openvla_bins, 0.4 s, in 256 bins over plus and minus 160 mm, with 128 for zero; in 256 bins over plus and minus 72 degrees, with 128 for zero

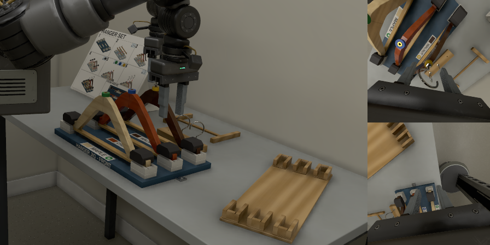R -29 -27 1115, -9 95 30, -73 15 -67, 40. L -82 -140 1448, -9 95 31, 39 -25 89, 60. Base. Camera 1359, 9 -95 -30

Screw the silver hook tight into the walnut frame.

128 128 128 128 128 128 92 128 129 128 133 76 111 139 128 128 128
